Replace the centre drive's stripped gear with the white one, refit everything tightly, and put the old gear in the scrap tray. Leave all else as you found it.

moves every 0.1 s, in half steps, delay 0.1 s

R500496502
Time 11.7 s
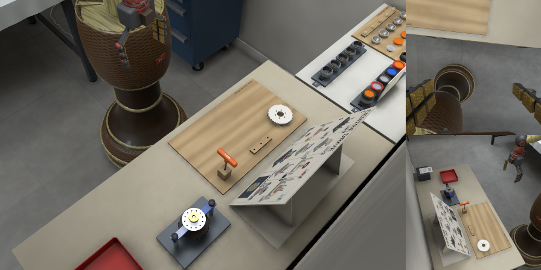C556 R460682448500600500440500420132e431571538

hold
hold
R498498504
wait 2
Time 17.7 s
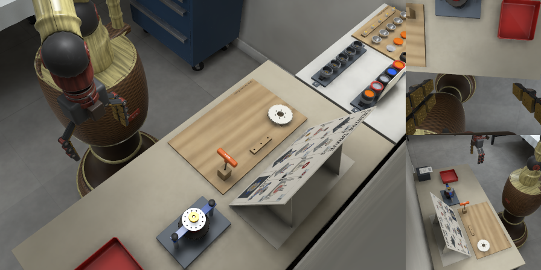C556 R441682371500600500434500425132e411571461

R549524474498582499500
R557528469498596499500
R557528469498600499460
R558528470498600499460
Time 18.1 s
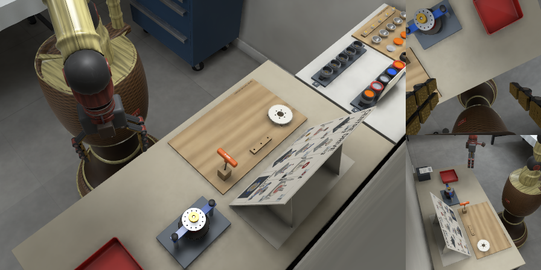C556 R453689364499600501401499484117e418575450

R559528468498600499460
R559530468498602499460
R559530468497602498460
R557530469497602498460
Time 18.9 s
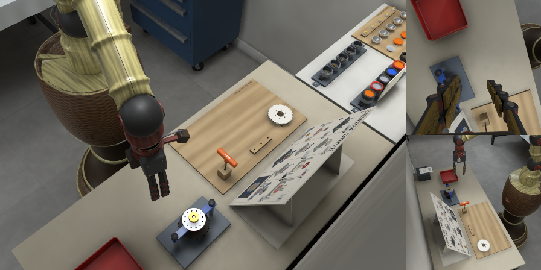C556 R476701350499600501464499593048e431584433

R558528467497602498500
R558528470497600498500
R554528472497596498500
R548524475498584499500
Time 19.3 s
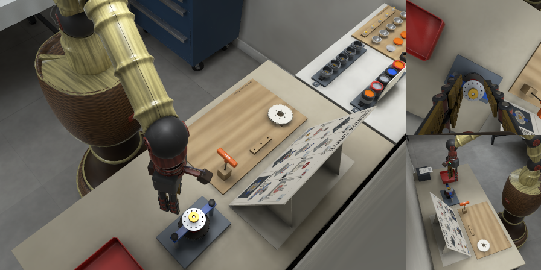C556 R488707343500600501534500594041e438592424

R538522481498568499500
R523520489498542499500
R509518496498520499500
R501508503
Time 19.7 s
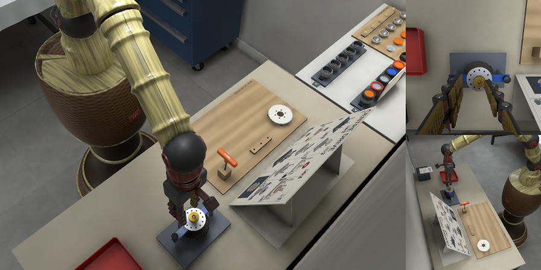C556 R494713339499600501569500573041e444598419

hold
hold
hold
R510510504500498500500
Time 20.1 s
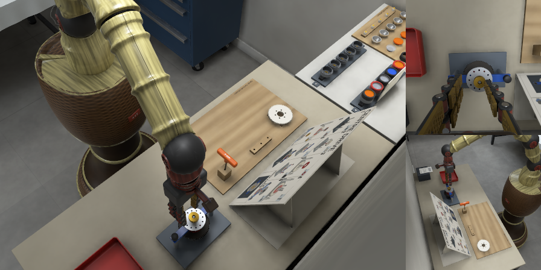C556 R494714339500600500570500572041e444599419

R519526507
R523542509500496500500
R518546509
R510538506498498499500
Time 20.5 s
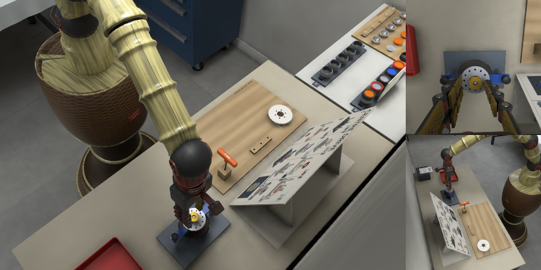C556 R498720339500600501568500573041e447602417

R502524504
R498508503
R498500503
hold
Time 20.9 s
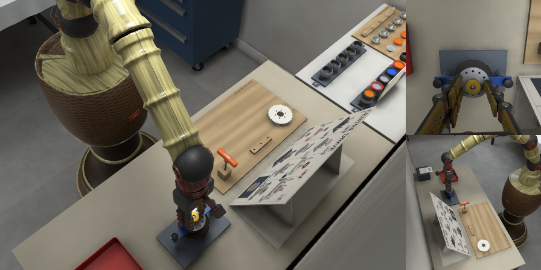C556 R499725340500600500568500573041e448604416

R501496503500500500460
hold
hold
hold
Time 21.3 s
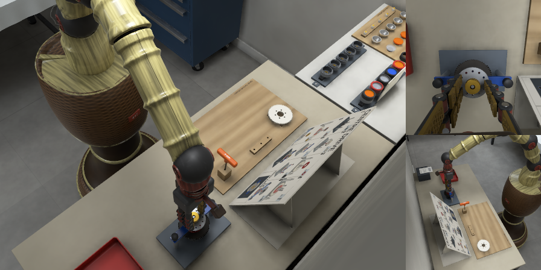C556 R499725340500600500568500573041e448604416

hold
hold
hold
hold
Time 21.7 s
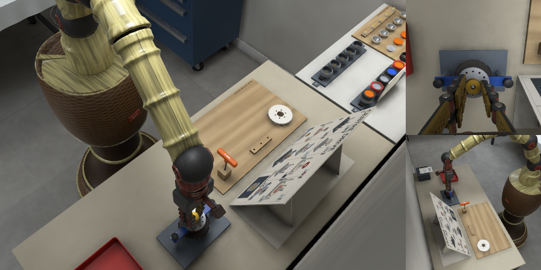C556 R499725340500600500568500573027e448604416

hold
hold
hold
hold
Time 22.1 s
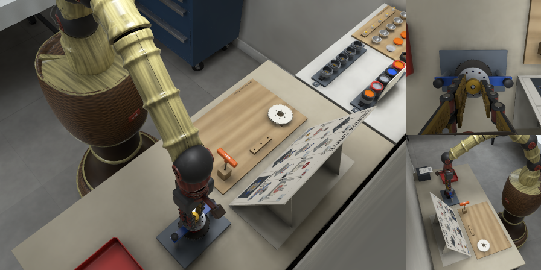C556 R499725340500600500568500573026e448604416

R500496504500450500500
R500496504500400500500
R500496504500374500500
R501496503500372500500
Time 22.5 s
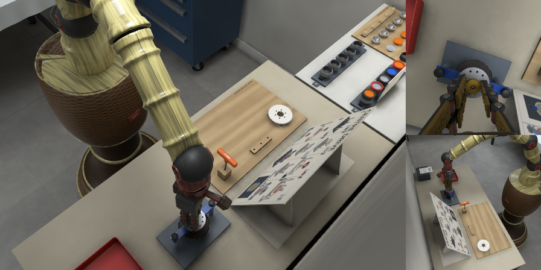C556 R499725340500600500531500595026e448604416

R501496503500374500500
R501496503500374500500
R501496503499374502500
R501496503499374502500
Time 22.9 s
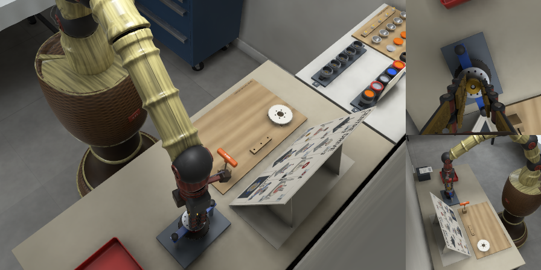C556 R499725340500600500436500577026e448604416

R501496503500374500500
R501496503502372501500
R501496503502372501500
R501496503500374500500
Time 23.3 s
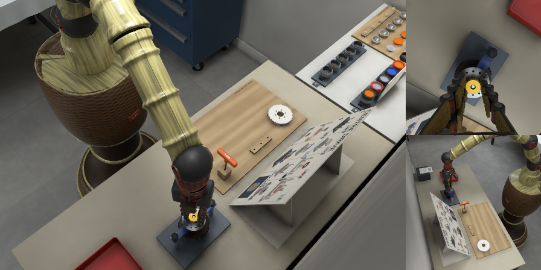C556 R499725340500600500400500509026e448604416

R502496504500374500500
R502496504499374502500
R502496504499374502500
R502496504499374502500
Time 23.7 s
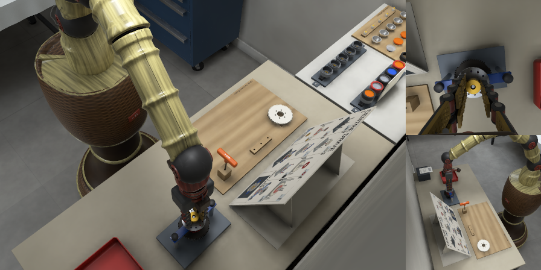C556 R499725339500600500430500429026e448604416

R501496506499374502500
R501496506499374502500
R501496506499374502500
R500496504500374500500
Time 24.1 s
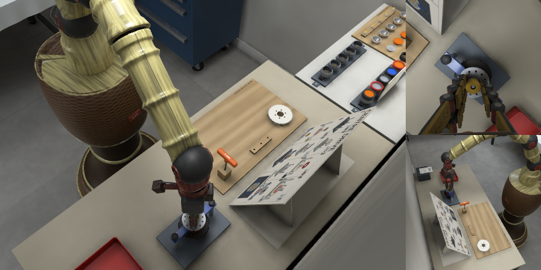C556 R499725339500600500511500401026e448604416

R500496504500374500500
R500496504500374500500
R500496504500374500500
R500496504500374500500
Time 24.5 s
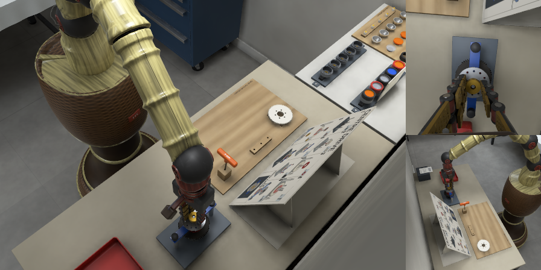C556 R499725339500600500584500446026e448604416

R500496504500374500500
R500496504499382502500
R500496504499422502500
hold
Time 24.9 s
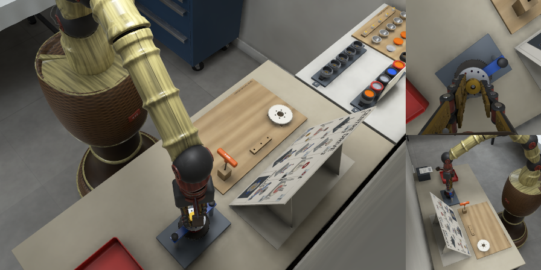C556 R499725340500600500595500531026e448604416

hold
R500496504500500500500
hold
hold
R500496504500500500510
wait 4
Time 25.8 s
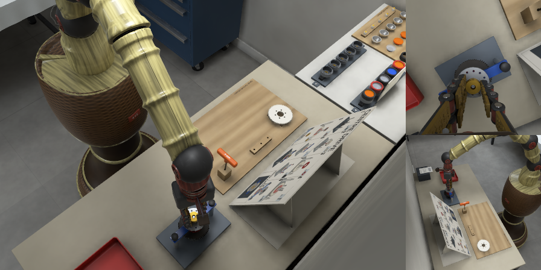C556 R499725340500600500594500533026e448604416

hold
hold
hold
R499498502500508500500
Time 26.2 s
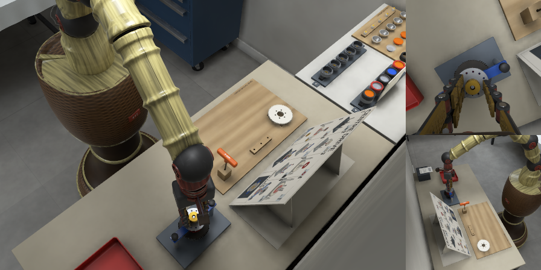C556 R499725340500600500594500533036e448604416

R499496502500550500500
R499496502500596500500
R499496502500620500500
R498498503500624500500
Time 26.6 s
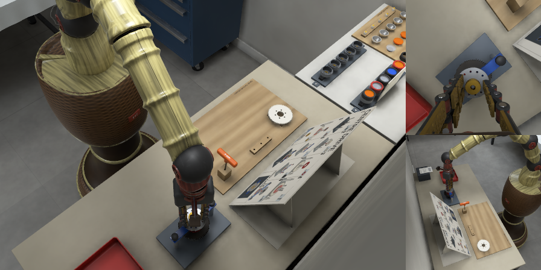C556 R499725340500600500600500500036e448604416

R500496504500626500500
R501496503498626499500
R501496503498626499500
R498496503500626500500
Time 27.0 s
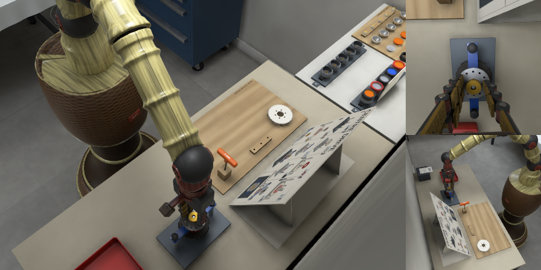C556 R499725340500600500564500423036e448604416

R498496503500626500500
R499496502500626500500
R501496503500626500500
R499496502500626500500
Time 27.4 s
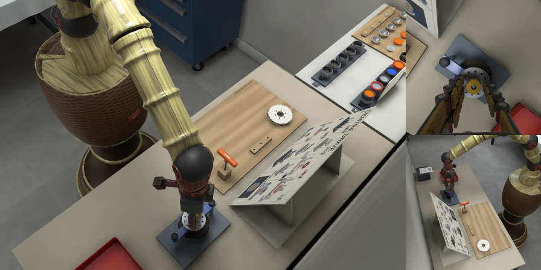C556 R499725340500600500480500402036e448604416

R498496503498626499500
R498498503498626499500
R500496504498626499500
R501496503500626500500
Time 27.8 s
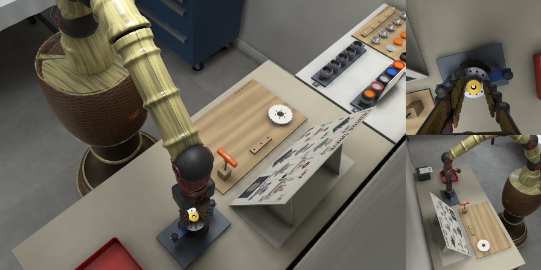C556 R499725340500600500411500454036e448604416

R499496502501626498500
R499496502501626498500
R498496503498626499500
R500496504498626499500
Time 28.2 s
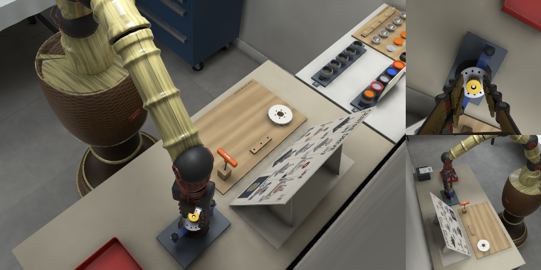C556 R499725340500600500409500540036e448605416

R500496504500626500500
R499496502500626500500
R499498502500626500500
R501498503498626499500
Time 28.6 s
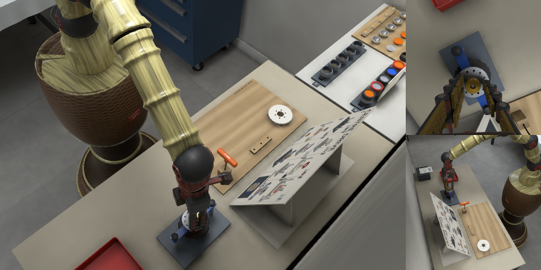C556 R499725340500600500474500597036e448605416

R500496504498626499500
R500494504498618499486
R498496503500576500500
R499496502500530500500
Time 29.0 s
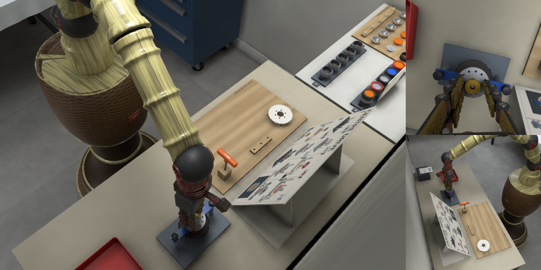C556 R499725340500600500557500582036e448605416

hold
hold
hold
hold
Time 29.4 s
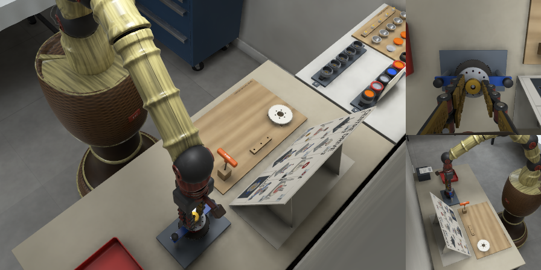C556 R499725340500600500568500574027e448605416

hold
hold
R500496504500500500494
hold
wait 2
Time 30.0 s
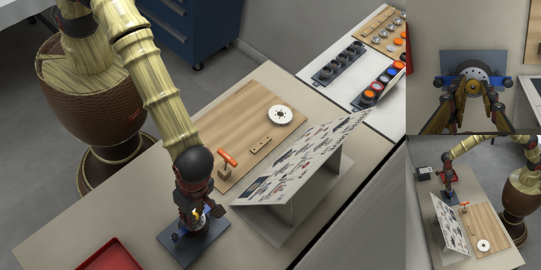C556 R499725340500600500568500574026e448605416

hold
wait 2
R500496504500452500500
R500496504500402500500
R500496504500376500500
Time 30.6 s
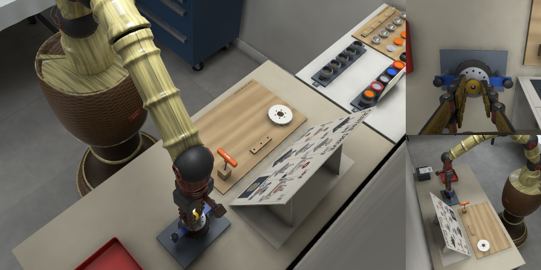C556 R499725340500600500559500580026e448605416

R500496504500374500500
R501496503500374500500
R501496503500374500500
R501496503500374500500
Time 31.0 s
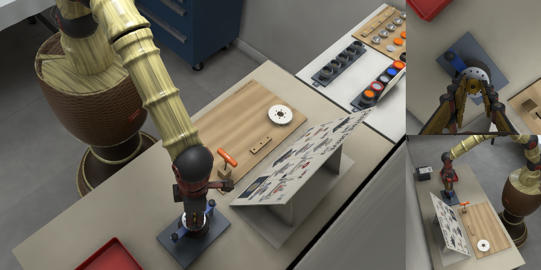C556 R499725340500600500476500597026e448605416

R501496503500374500500
R501496503500374500500
R501496503499374502500
R501496503499374502500
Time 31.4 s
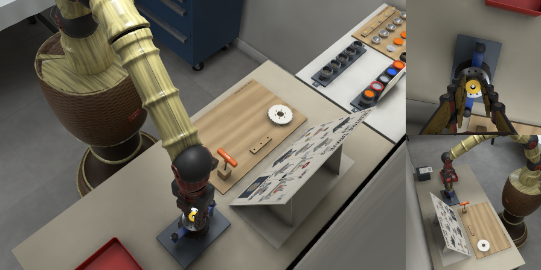C556 R499725340500600500405500532026e448605416

R501496503500374500500
R501496503502374501500
R502496504501374503500
R502496504499372502500
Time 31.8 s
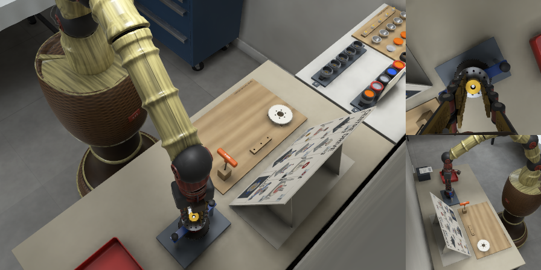C556 R498725340500600500410500456026e448605416

R502496504500372500500
R501496506500374500500
R501496506500374500500
R501496506500374500500
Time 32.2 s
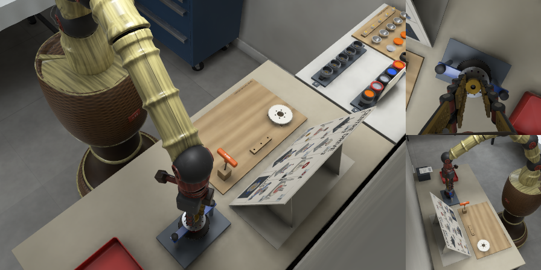C556 R499725339500600500478500402026e448605416

R501496506500374500500
R500496504500374500500
R500496504500374500500
R500496504500374500500
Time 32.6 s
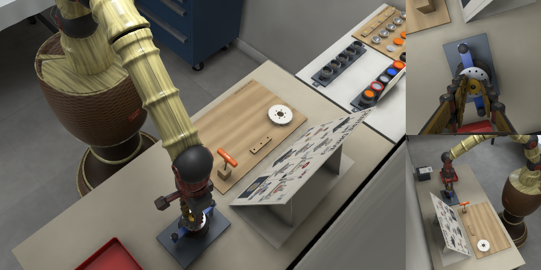C556 R499725339500600500571500429026e448605416

R500496504499374502500
R500496504499374502500
R500496504500382500510
R500496504502424501500
